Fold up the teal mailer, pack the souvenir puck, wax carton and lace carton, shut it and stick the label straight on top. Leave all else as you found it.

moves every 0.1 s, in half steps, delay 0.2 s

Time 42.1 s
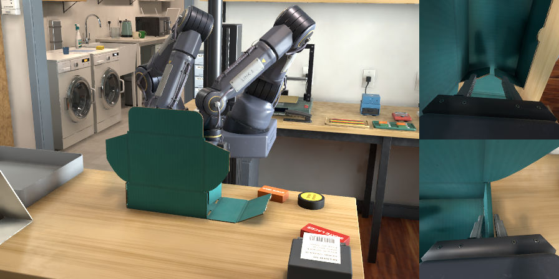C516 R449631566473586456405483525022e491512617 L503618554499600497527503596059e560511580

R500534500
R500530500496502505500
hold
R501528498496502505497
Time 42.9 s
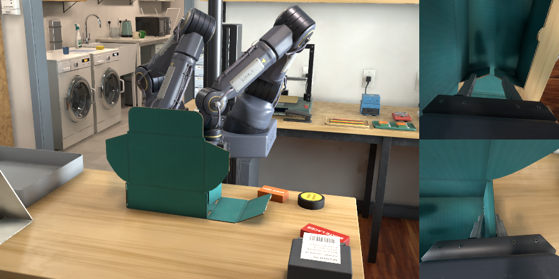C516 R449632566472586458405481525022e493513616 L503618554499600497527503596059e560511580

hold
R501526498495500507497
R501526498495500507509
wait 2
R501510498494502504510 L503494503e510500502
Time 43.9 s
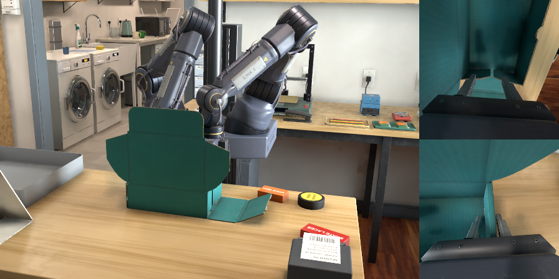C516 R450631565473587458405483526031e492512617 L504614554500600497524503597060e562510581

R504476510521504474493 L562494484500438500490
R504476512527502476500 L574498482500430500500
R504474512527500481500 L576498483500426500491
R503474514529500486500 L578496482500424500500
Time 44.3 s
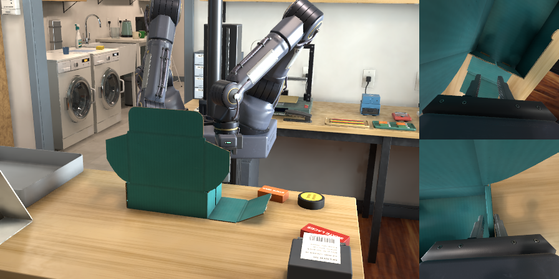C516 R452627567488595470404496527022e468501616 L516612551500600498486502599037e567505586

R503480514530500489500 L577496481500426500491
R503486514530500490500 L577498479500426500500
R502490512525500493500 L577498481500428500493e524498514
R501496507 L570498483500434500500
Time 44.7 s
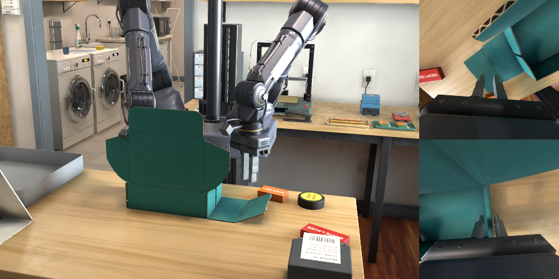C516 R452623570497600491404500526022e446498617 L532611546501600498436502577019e572502591

R500502504505500498478 L562506486500440500497
L549530490500450500500
R500502500 L538552492500464500500
R500502500 L521562496500480500500
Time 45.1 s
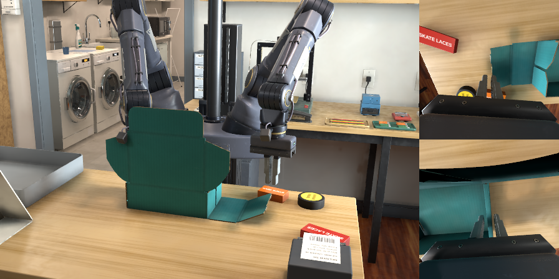C516 R452622571500600501404500526021e441500616 L547612543502600499408502539008e576501594

L506556500
R499502502 L499536502
L499516502
hold
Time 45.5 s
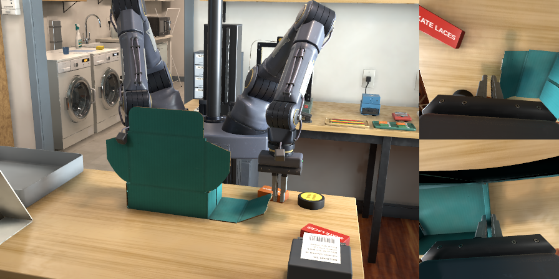C516 R453622570500600501404500526008e441500616 L550624542501600500404501526008e576507588

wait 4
L497500503
hold
hold
hold
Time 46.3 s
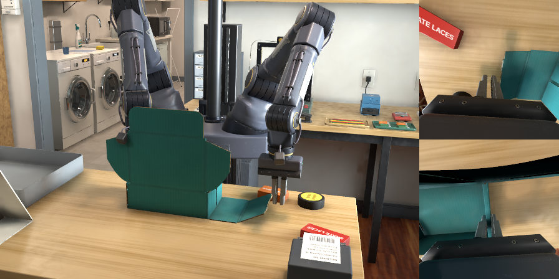C516 R453622570500600501404500526008e441500616 L550625542501600499404502527008e575508587

L494516504
L487534506500498500509
L485530505
L487512506500500500525
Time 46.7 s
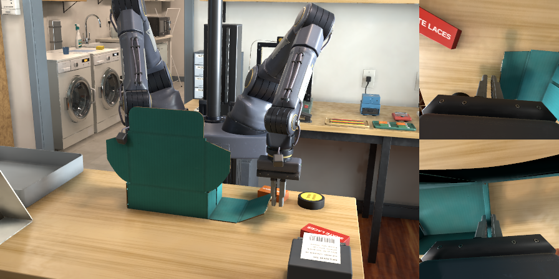C516 R453622570500600501404500526008e441500616 L549628542502600500404502527008e575508586

L489490506
L487476506500500500540
L483468506500500500529
R506502500498500499500 L475470507500500500530
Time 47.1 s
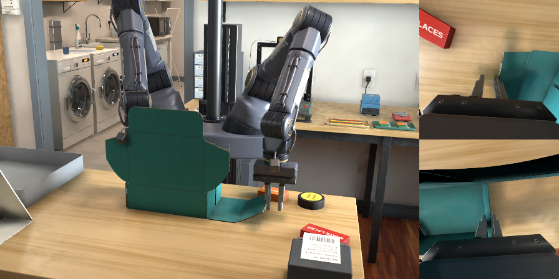C516 R452622570500600501403500526008e441500616 L548630542502600500403502526021e573510584

R506502500 L468476509
L468482511500500500516
L475478509
L475482507
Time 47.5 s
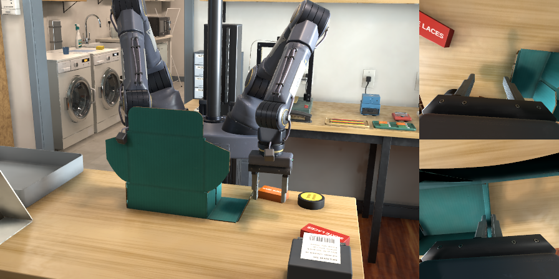C516 R452622571500600501404500527008e442500616 L544623543502600500404502526072e572506587

L477480504496500500500
L476474501490500503500
L465464505485500505500
L450456512480500507500
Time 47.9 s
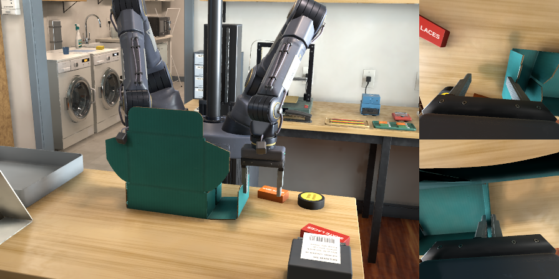C516 R452622571500600501404500527008e442500616 L539619544502600499404502526080e570504589

L439460518478500511500
L429470521479500515500e487474527
L426486522483500521500e488486513
L425500521486498524500e484494502
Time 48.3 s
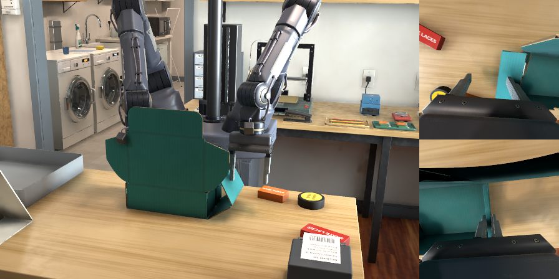C516 R452622571500600500404500527008e442500616 L528611547495599484403500526080e567497596

L427516520488498530500e476500490
L434528519490498530500e466506484
L443532518494498532500
L449532518495498528473
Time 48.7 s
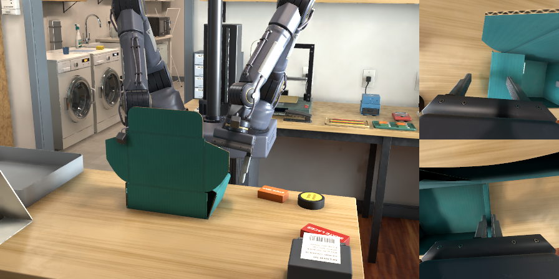C516 R452622571500600500404500527008e442500616 L513612551477594474405484526080e563494597

L468524511494498509500
L479514504490498492500
L486508498486498481500
L494514493484498476471
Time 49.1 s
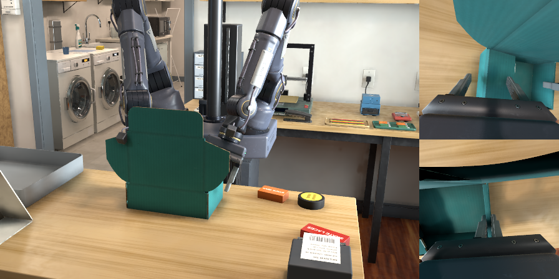C516 R452622571500600500404500527008e442500616 L505617553465589470407471525080e552495594

L497526490482498475481
L500536489483498478500
L499542491486500481496
L502542494488500487500
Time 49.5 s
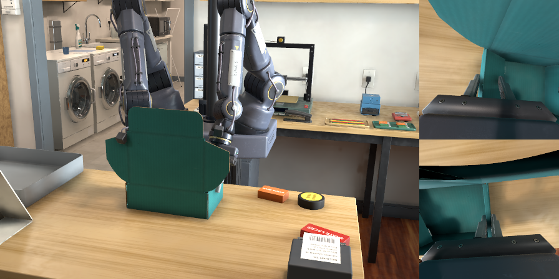C516 R452622571500600500404500527008e442500616 L503621552478589460404488526042e521495603

L501538498491500494495
L504528500494500498500
L506518500498500499490
L511510500500500500490
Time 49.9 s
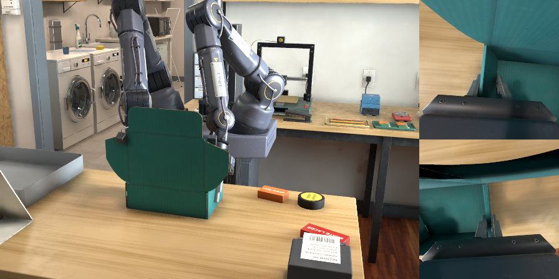C516 R452622571500600500404500527008e442500616 L503629551487587452403500526034e499506608

L513508499502500501490
L516506498500500500490
L512504498500500500491
L509504499500500500492
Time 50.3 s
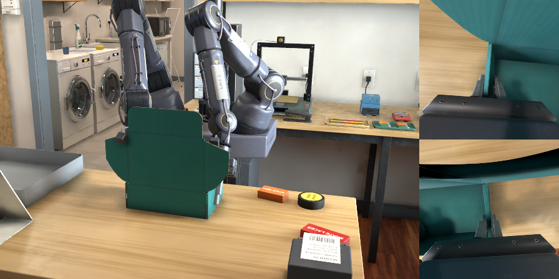C516 R452622571500600500404500527008e442500616 L505630550487587452404500526017e498508607

L504502500497500501494
L504502501498500499495
L502502501498498499495
hold
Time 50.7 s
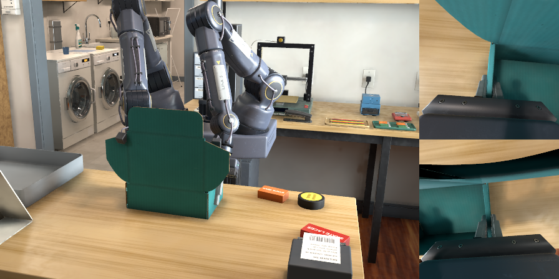C516 R452622571500600500404500527008e442500616 L506630550487587452404500527009e499508606

hold
hold
hold
R501502503500500500508 L502504501499500493510
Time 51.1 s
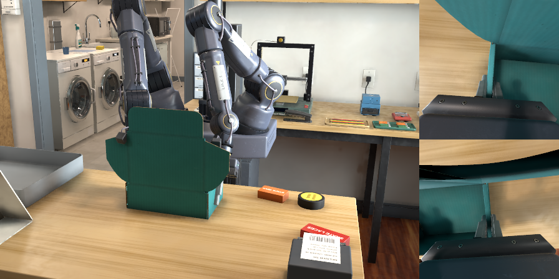C516 R452622571500600500404500527008e442500616 L506630550487587452404500527008e499508606

L502506501495500485512
L504510501494498478500
R501502503500500500522 L506514500492496473512
L506520500490496470500
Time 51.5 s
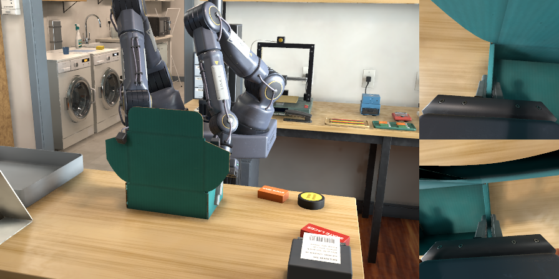C516 R452622571500600500404500527008e442500616 L506630550489587451404503528009e497508607

L502522501492498477500
L500526500
L502530501
L500530500495498496500
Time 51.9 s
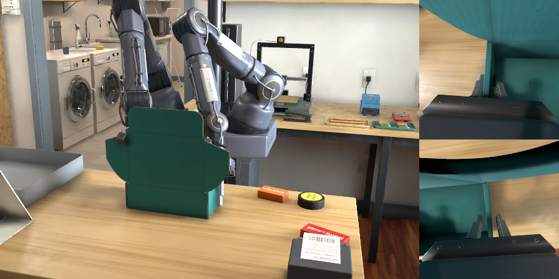C516 R452622571500600500404500527030e442500615 L507632550502586449406518527021e488513614

L500530500
hold
hold
hold
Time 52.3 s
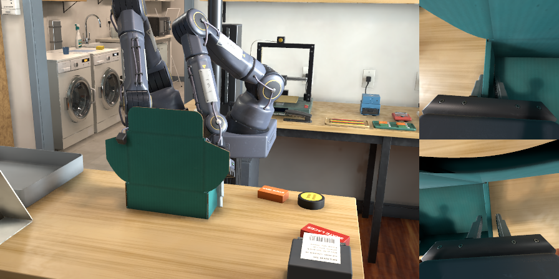C516 R452622571500600500404500527030e442501615 L507632550502586449406519528022e488514614

hold
R501468498 L497504501501496503507
R497436501 L494478504510496508509
R485424516496500499500 L496450509518496509500
R468432537493500497500 L500428517527496507511
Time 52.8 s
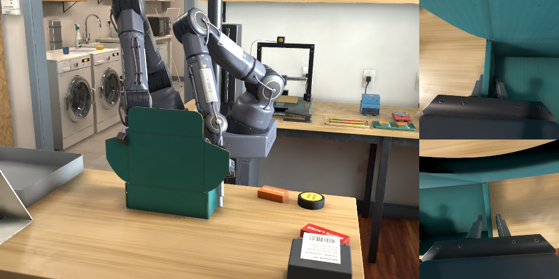C516 R452621571500600500404500527030e442500616 L507632550502587451405517527021e491512612

R449452553490500494500 L504416517535496505500
R433472564488500493500 L508410516537496504506
R422482574488502493500 L521424522533484505500
R422484576486502492500 L536452528522470505508
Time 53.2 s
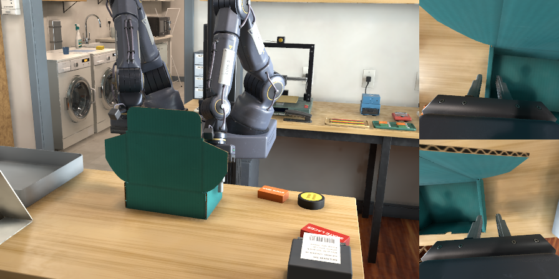C516 R446607577502600495404504527030e435490631 L506620553498595469404507527032e524494603

R427486570488500493500 L554480531511454504500
R443488555490500494500 L571498533504442501508
R467492534 L578506536502434501500
L580508537500430500507
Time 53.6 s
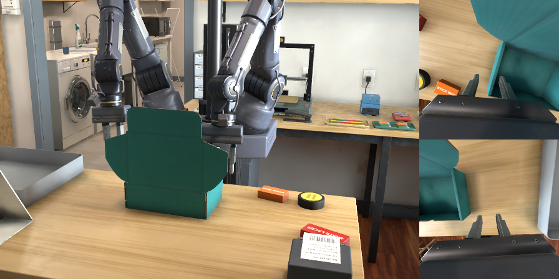C516 R432604590507599486404511527030e423485650 L512609557499599485401500512045e543489604

R499500502500500500500 L580510537500432500500
L580510537500434500505
L570508535500440500500
L560506528500450500505
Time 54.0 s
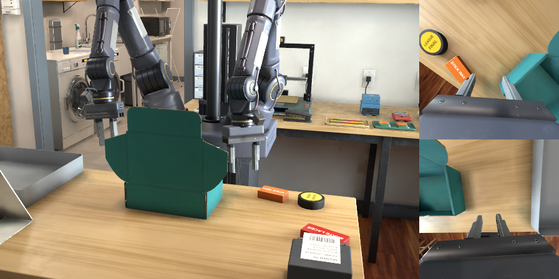C516 R425602596510598483405514526030e421484656 L530611565505599487409500459060e544486609

L547508523500460500500
L545512522501462498503
L543524522501464498500
L539538520500466500500
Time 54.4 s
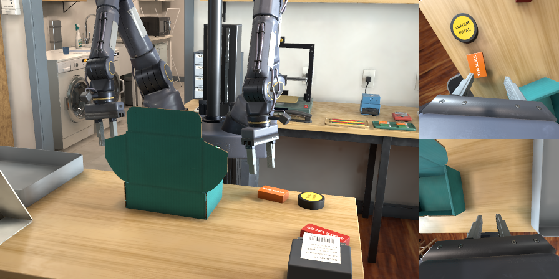C516 R425603596510598483405514526030e421484655 L543613571509599490431499428070e545485611

L529550514500476500500
L512556507
L501544503
L499524502
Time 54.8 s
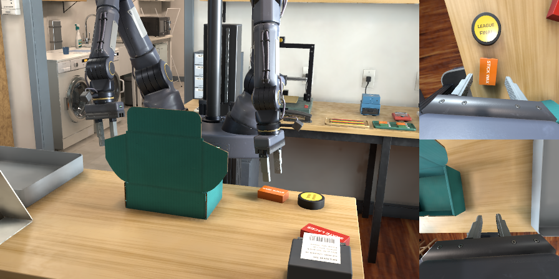C516 R425603596510598483405514526030e421484655 L551620575512599493450500414073e543488605

hold
hold
hold
hold
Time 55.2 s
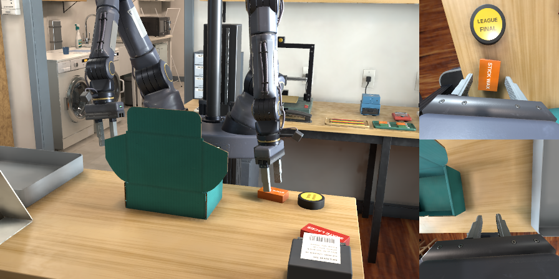C516 R425603596510598483405514526030e421484655 L551626575512599493450500413073e540493599

hold
L502500501
hold
L502500501
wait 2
L502514501
L503528499500502500497
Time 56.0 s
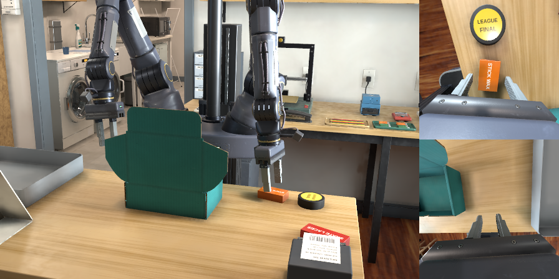C516 R425603596510598483405514526030e421484655 L551626575512599493450500413073e540493599

L503530499
L500524500
L499516502
L501508503500500500497
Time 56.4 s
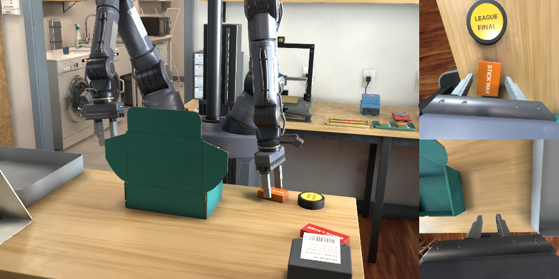C516 R425603596510598483405514526030e421484655 L551631574512599493449500414073e539496594

hold
L501500503500500500497
hold
L499500502500500500497
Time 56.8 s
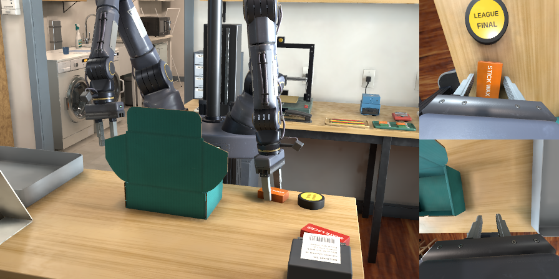C516 R425603596510598483405514526030e421484655 L551633574512599493449500414064e538498592

L500498500
L500498500498500499497
hold
L501500503500500500497
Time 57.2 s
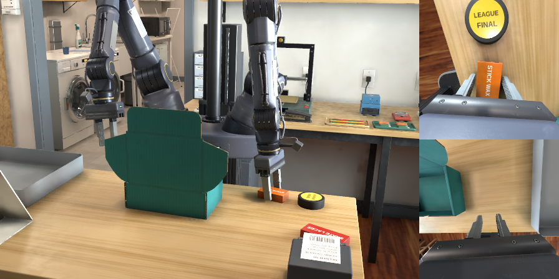C516 R425603596510598483405514526030e421484655 L551633574512599493449500414058e538499592

hold
L502500501500500500497
hold
L501498503500500500497
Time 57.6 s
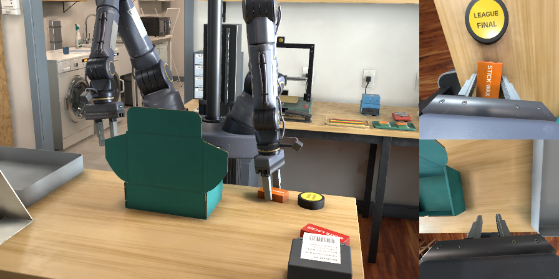C516 R425603596510598483405514526030e421484655 L551634574512599493449500414052e537499592

hold
L501498503499500502497
hold
L500498500500500500500
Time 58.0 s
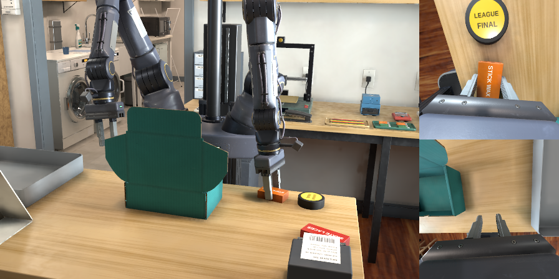C516 R425603596510598483405514526030e421484655 L551633574512599493449500414050e537499592

L500494500
L499470502
L501442503
L501430503
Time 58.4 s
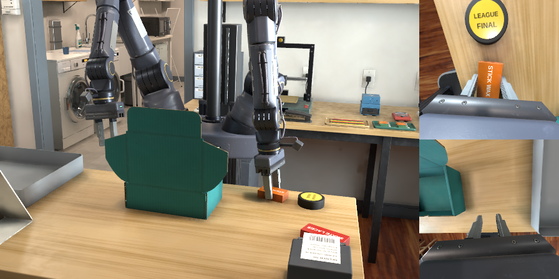C516 R425603596510598483405514526030e421484655 L551633574512599493449500414049e538498592

L501436503
L499462502
hold
hold
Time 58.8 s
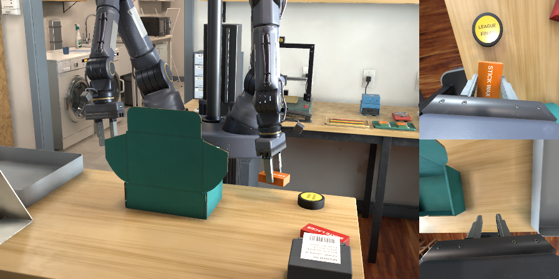C516 R425603596510598483405514526030e421484655 L551619575512599493449500414049e542489604

hold
L486476497500508500500
L466454493500518500500
L448448490500528500500
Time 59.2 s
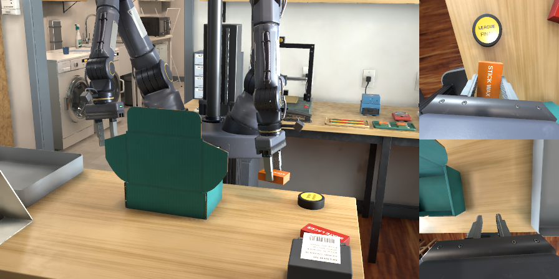C516 R425603596510598483405514526030e421484655 L551619574512599493449500414049e543488606

L437458485500532500500
L431474483500536500500e497494512
L427486483500538500500
L416492483500544500500
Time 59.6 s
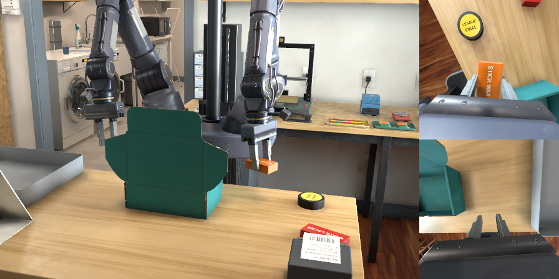C516 R425603596510598483405514526030e421484655 L540609571510599491432500426049e544483614

L404494481499550502500
L399496478499554502500
L395496477500556500500
L392496478500558500500
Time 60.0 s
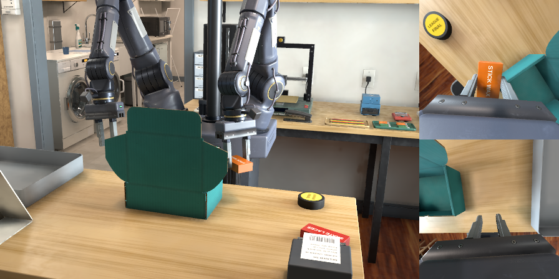C516 R425603596510598483405514526030e421484655 L524608568507599488414500449049e540484613

L394496479499556502500
L397494478499554502500
L399496478499554502500
L408506482499548502500
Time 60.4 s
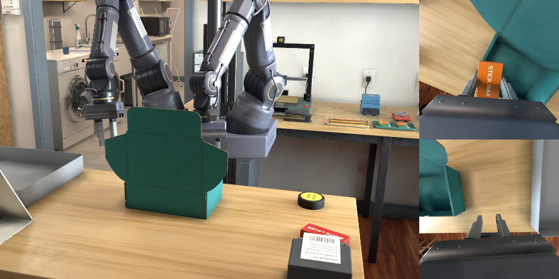C516 R425603596510598483405514526030e421484655 L498607562501599486400500493049e532488608

L428520486500540500500
L460548488500522500500
L486574492
L499586493
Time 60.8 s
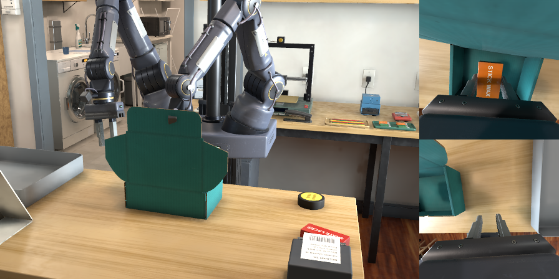C516 R425603596510598483405514526030e421484655 L480610559497599487403501525049e525494602

L500584494499500502500
L500566494
L501546492499500502507
L500524494
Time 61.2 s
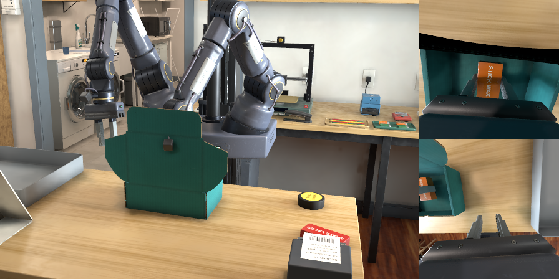C516 R425603596510598483405514526030e421484655 L479626557497599487404500527049e517504594

hold
hold
hold
hold
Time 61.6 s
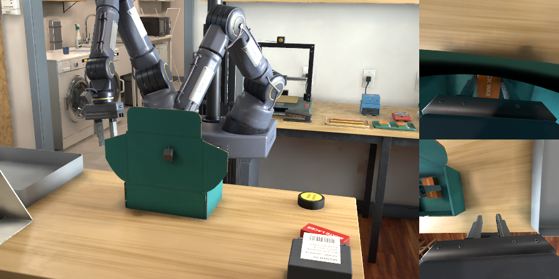C516 R425603596510598483405514526030e421484655 L479633556496599487404500527056e514509591

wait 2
L502470501
L502438501
L501414503
L506406502501498498500
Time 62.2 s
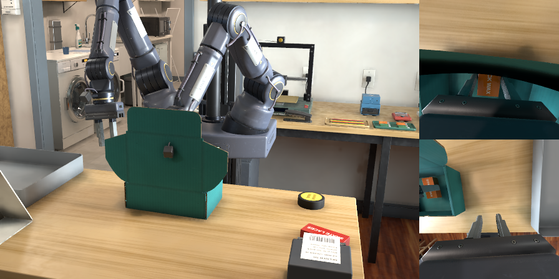C516 R425603596510598483405514526030e421484655 L479629555496599487404500526056e515507592

L530414499501492498500
L559434498502484501503
L587466498504474501500
L603486496504468501500
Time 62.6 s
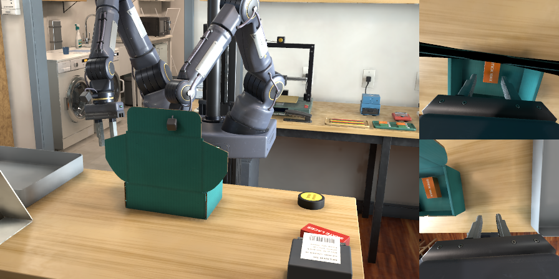C516 R425603596510598483405514526030e421484655 L483611555497599487403500523056e524497599

L611498497504466501500
L609498497504468501505
L608498494504468500500
L608498488504466500500
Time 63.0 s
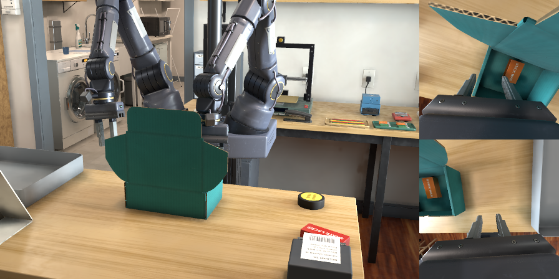C516 R425603596510598483405514526030e421484655 L504608555498599489400498500061e536491602

L606500478504466501500
L603504470506466502503
L597506457504464500500
L593508447504464500500
